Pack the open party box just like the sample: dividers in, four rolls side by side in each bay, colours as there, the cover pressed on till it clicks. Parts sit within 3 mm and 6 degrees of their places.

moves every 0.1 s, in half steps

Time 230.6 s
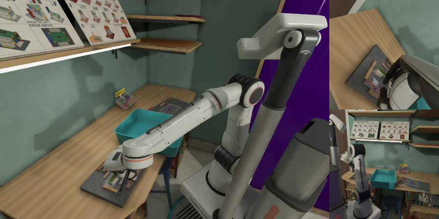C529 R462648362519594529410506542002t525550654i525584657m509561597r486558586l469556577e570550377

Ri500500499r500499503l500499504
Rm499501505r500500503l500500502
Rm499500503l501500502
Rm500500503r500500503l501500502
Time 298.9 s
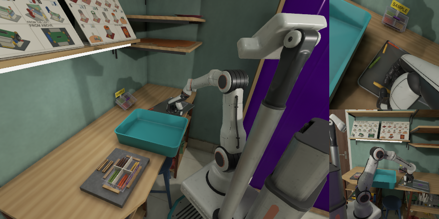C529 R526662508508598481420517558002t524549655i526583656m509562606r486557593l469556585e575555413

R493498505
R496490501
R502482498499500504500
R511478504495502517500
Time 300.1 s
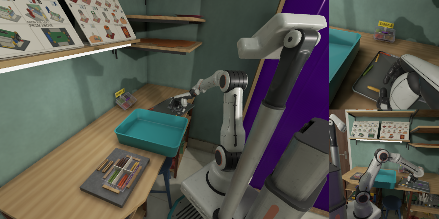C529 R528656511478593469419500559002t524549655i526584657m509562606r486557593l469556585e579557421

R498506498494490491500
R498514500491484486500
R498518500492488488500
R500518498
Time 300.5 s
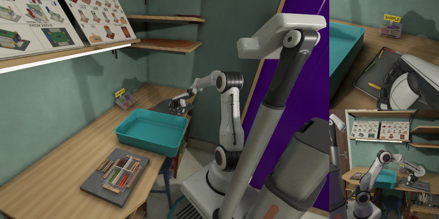C529 R528659511488592463415510552002t524549655i526584657m509562606r486557593l469556585e578560426

R500516498
R500514498
R500508498
R500504498
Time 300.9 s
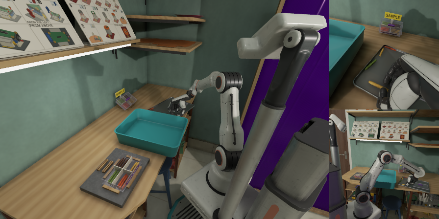C529 R528662511488592463415510552002t524549655i526584657m509562606r486557593l469556585e577561427

hold
R502500498
Rt500503500i500497500
Rt500505500i500495500
Ri500495500
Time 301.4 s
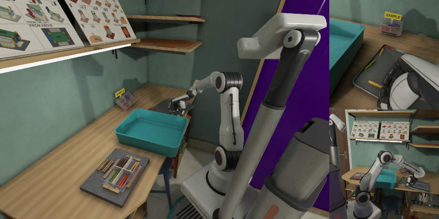C529 R528662511488592463415510552000t524552655i526582657m509562606r486557593l469556585e577561427

Rt500504500i501494500
Rt500503500i501494500
Rt500499500i500499499
Rt500502498i500498498m500500498r500500499l501500499
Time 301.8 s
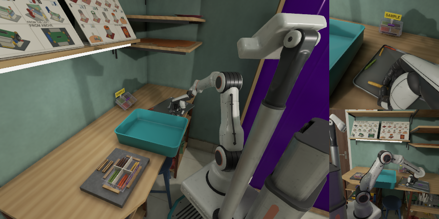C529 R528662511488592463415510552000t524554655i526578658m509562606r486557593l469556585e577561427

Rt501505497i501496497m500499495r500500496l501500496
Rt501505497
Rt501506498i501495498m500500495r500500496l501501496
Rt501504498i500497498m500500495r500500496l501501496
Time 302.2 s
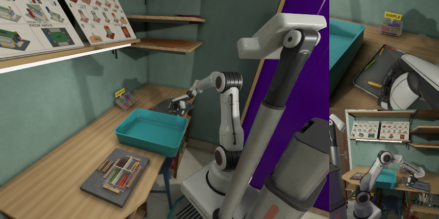C529 R528662511488592463415510552000t524554655i527578657m509561600r486557589l470556580e577561427

Rt501503499i500498499m500500495r500500496
Rm500501496r500501497l500501497
hold
R500490498r499502499
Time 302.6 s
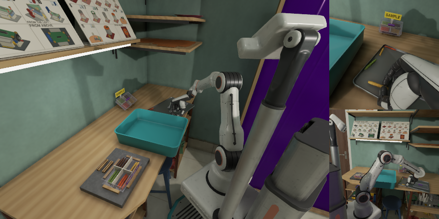C529 R528662511488592463415510552000t524554655i526578657m509562595r486558585l470557576e577561427

R498478498
R497462493
R494448487
R489434475502498500500
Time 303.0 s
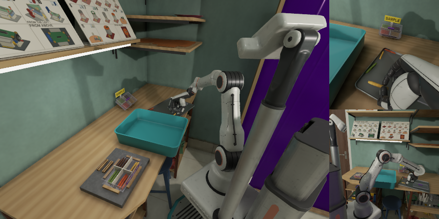C529 R527655510487592463415509552000t524554655i526578657m509562595r486559584l470558576e578559424

R481422460502498498500t501504498i501497499
R473416440505498495500m500500499r500501498l500500499
R464414424509498494500t501505497i501496498m500501497r500501497l500501498
R457420410511498494500i500495497m500501497r500501497l500501498
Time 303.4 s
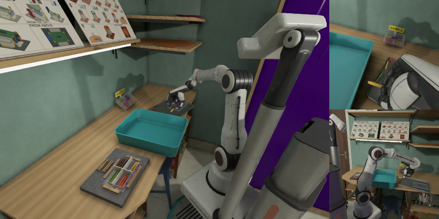C529 R522638498490594468415509552000t525554655i527578657m509563593r486560583l469558575e578552407

R452432401511496494500t501506497m500501497r500501497l500501498
R448442394514496493500m500501498
R446452389516496491500l500501499
R445464385516494491500m500500499
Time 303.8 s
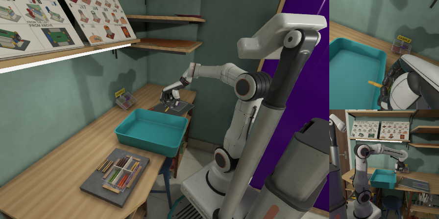C529 R510625476497598479415508551000t524554655i526578657m509564590r486560580l469559573e583549382

R447474386516494491500
R448486390516496493500
R448492392516496493500
R453500399516494493500
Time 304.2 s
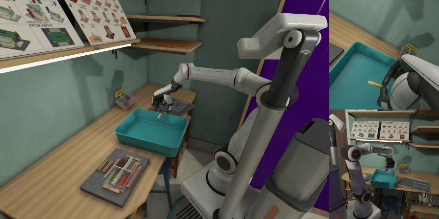C529 R499622453504600492414507550000t524554655i526578657m510564589r486560580l468560573e596551368

R454506403515494495500
R455510408515496495500
R457512410513498494500
R455514406513496494500
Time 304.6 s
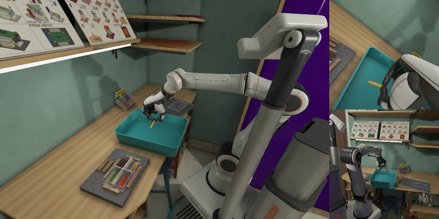C529 R489623432510599506413506548000t524554655i526578657m510564589r486560580l468560573e606553371

R455514408513496494500
R455516406513496494500
R452522401513496494500
R450526394513496494500
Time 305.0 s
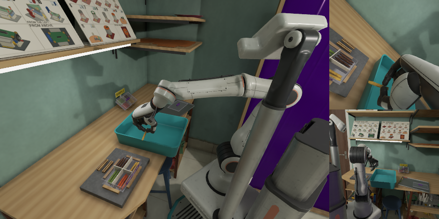C529 R479627412514597518412504547000t524554655i526578657m510564589r486560580l468560573e604552382

R450528394513496494500
R455528406511496494500
R461528419507498495500
R470528437502498498500
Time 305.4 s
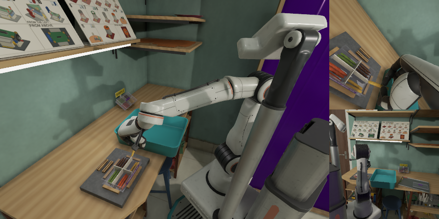C529 R468633391518594529411503545000t524554655i526578657m510564589r486560580l468560573e588549384

R480528457500498500500
R489526475
R496520489
R500510498i501496498r499501499
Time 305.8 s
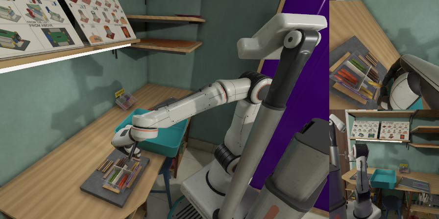C529 R465639384518594529411503545000t524554655i526578657m510564589r486560580l468560573e581549383

Rt501504498i501498499
Rm500499502r500500501l501499501
Ri500498499m500499503r500499503l502498502
Rm500499504l501498503
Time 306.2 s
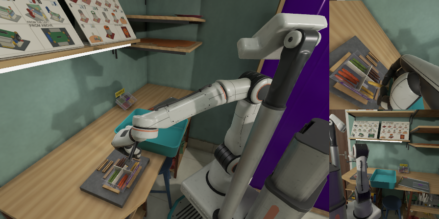C529 R465639384517594529410503544000t525554655i527578657m510563591r486560581l469559574e582549383

Rr500499502
R501498504
hold
hold
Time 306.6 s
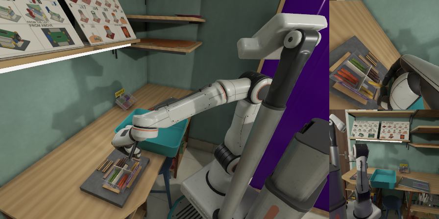C529 R465639384517594529410503544000t525554655i526578657m510562594r486559583l469558576e582549383

hold
R505516497500498500500
R503534495500496498500
R503538496m500500501r500500501l501500501
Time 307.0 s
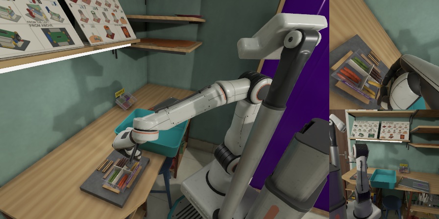C529 R465643384518594529410504543000t525554655i526578657m510562594r486559583l469558576e581549382

R500528498
R500518498r500500499l501500500
R500510498t500503498m500500499r500500499
Rt500501500i500499500m500500499
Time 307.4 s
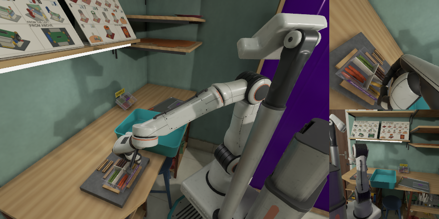C529 R465647383518594529410504543000t524554654i526578657m510562594r486559584l469557576e579549382

Rt500499500i500501500m499500500r500500501l500500501
Rt500498500i500502500m500500501
Rt500498500i500503500
Rt500496500i499505500m500500503r500499502l500499502
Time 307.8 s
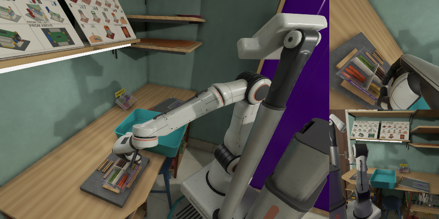C529 R465647383518594529410504543000t524552655i526580657m510562594r486559585l469557577e579549382

Rr500498504
Rm500500503r500497505l500500504
Rm500500503r500498504l500501504
Rm500500503r500500503l501500502
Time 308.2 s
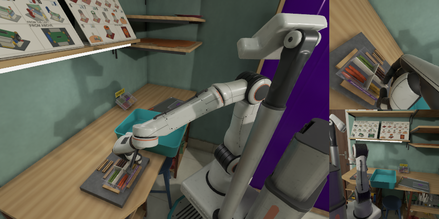C529 R465647383518594529410504543002t524549655i525584657m509562598r486556590l469557581e579549382

Rm499500503r500500503l501500502
Rm499500503r500501502
Rm500500503r500501502l500499502
R502496502m500500503
R503486507m500500503
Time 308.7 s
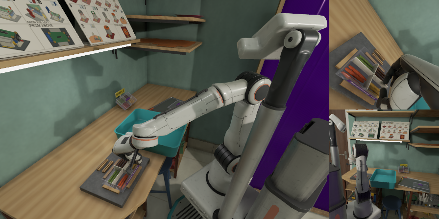C529 R465647383518594529410504543003t524549655i525585657m509562603r486557593l469556584e579549382

R504474513498504500500m500500503l501499501
R505462527498508502500
R507456546496512501500
R512454572494520501500
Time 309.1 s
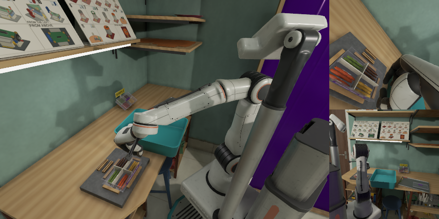C529 R466639391519595525413504549002t524549655i525585657m509561605r486557594l470555585e583549383

R516456593494528501500
R519462610491534502500
R521466622491540504500
R521470629491544504500
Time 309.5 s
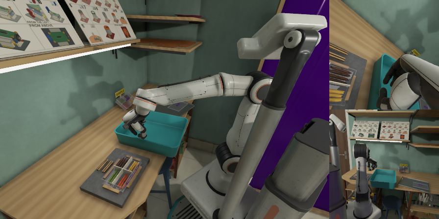C529 R470631415522597511429508570002t524549655i525585657m509561605r486557594l470555585e586549383

R521472629493544507500
R523474631493546507500
R525476629492548509500
R524482627494548509500
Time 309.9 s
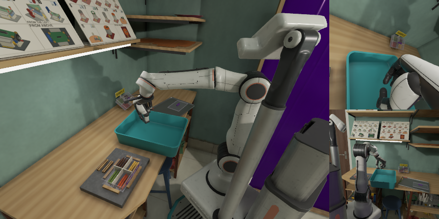C529 R475626442517598496457511590002t524549655i525585657m509561605r486557594l470555585e581549383

R526486627496548509500
R524492625496546509500
R526498625498546510500
R527506623500546510500
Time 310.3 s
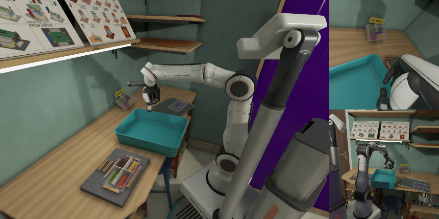C529 R480625469506599486490514599002t524549655i525585657m509561605r486557594l470555585e573550389

R527514623500546512500
R525526623500546512500
R525538623502544511500
R525552619504540511500
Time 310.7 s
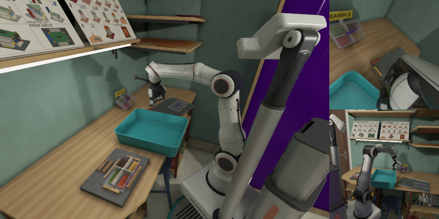C529 R485631496492598484522517596002t524549655i525585657m509561605r486557594l470555585e564553400

R523560609504536509500
R521568592505530507500
R516572573505522507500
R511566549505516505500
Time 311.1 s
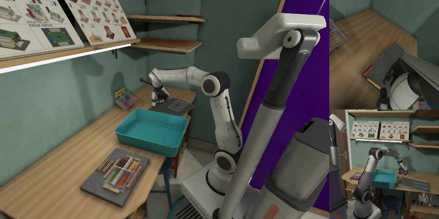C529 R489646515484598487540518590002t524549655i525585657m509561605r486557594l470555585e557558412

R506560532504510503500
R503546515
R501534504502502500500
R502518500
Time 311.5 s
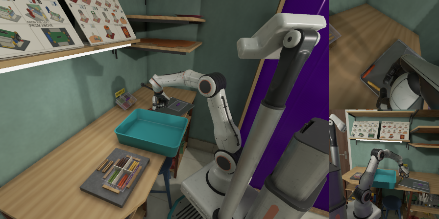C529 R489655518483598488543518589002t524549655i525585657m509561605r486557594l470555585e555560416

hold
hold
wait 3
R500498498
R501498496
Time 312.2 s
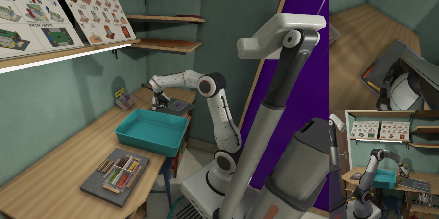C529 R489655518483598489543518589002t524549655i525585657m509561605r486557594l470555585e555560416

hold
hold
hold
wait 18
R486506507502506498500
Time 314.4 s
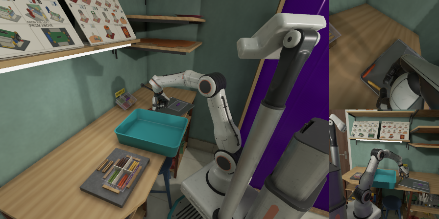C529 R489655518483598489543517588002t524549655i525585657m509561605r486557594l470555585e555560416

R475516513502512498500
R480522510
R495518503
R502516498
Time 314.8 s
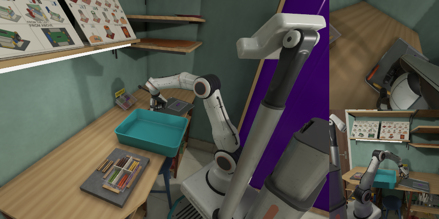C529 R485660520483598491547516586002t524549655i525585657m509561605r486557594l470555585e550564420

R502516498
R504512503
R507506507500502500500
R510506512
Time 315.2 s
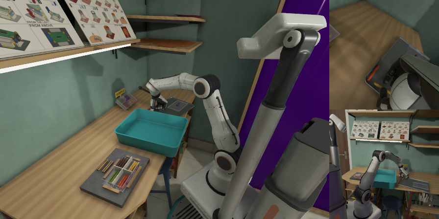C529 R486662521483598491548516586002t524550654i525584657m509561605r486557594l470555585e550564420

R512502513
R512500513t500500501
R510498512
R505492505
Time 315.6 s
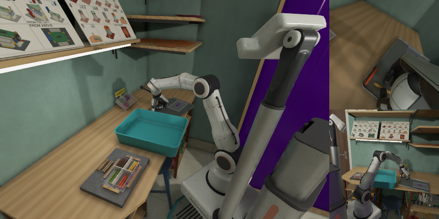C529 R488662524483598491548516586002t524549655i525584657m509561605r486557594l470555585e550565422

R503482496504500501500
R508476491516502509500
R517478487529504518500
R522480484537504521500
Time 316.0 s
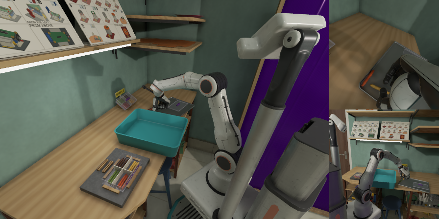C529 R489658523474596506548508587002t524549655i525584657m509561605r486557594l470555585e555560415

R519482485535504519500
R511490488522502513500
R503496495
hold
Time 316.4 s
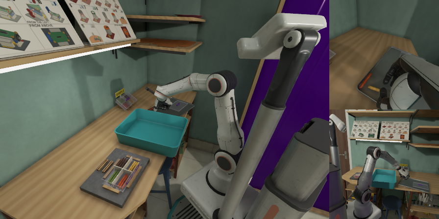C529 R491656522467593519549500587002t524549655i525584657m509561605r486557594l470555585e561555407

hold
R502506498491492504500
R502514498482484507500
R504516501487486506500
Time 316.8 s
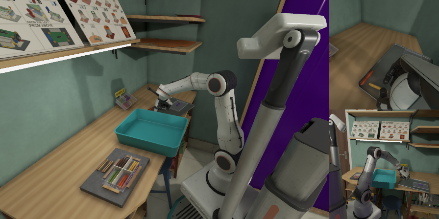C529 R490658521464593509543508590002t524549655i525584657m509561605r486557594l470555585e562555409

R504516501
R502514498
R502512498
R502510498
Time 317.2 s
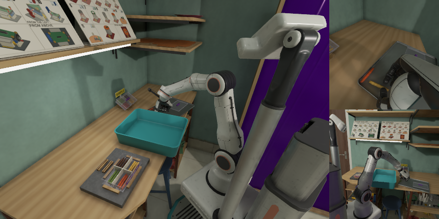C529 R490661521463593508541509591002t524549655i525584657m509561605r486557594l470555585e562556410

R502506498
hold
hold
Rt500503500i500497500
Rt500505500i501495500
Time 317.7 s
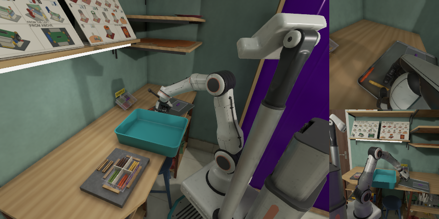C529 R491662521463593508541509591000t524551655i525583657m509561605r486557594l470555585e561556410

Rt500505500i501495500
Rt500504500i501494500
Rt500499500i500495500
Rt500501498i500498498m500500499
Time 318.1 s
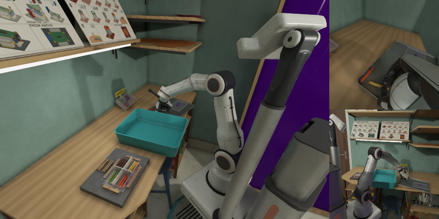C529 R491662521463593508541509591000t524553655i526578658m509561605r486557594l470555585e561556410

Rt501503497i501498497m500500496r500500497l500501497
Rt501504498m500499495r500500496l501500496
Rt501505498i501496498m500500495r500500496l501501496
Rt500503499i500498499m500500495r500500496l501501496
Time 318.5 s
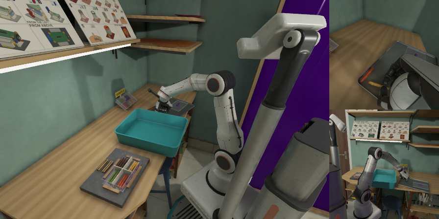C529 R491662521463593508541509591000t525554654i527578656m509561599r486557589l470556580e561556410

Rm500500496r500500496
Rm500501497r500501496l500501497
Rm500501498
hold
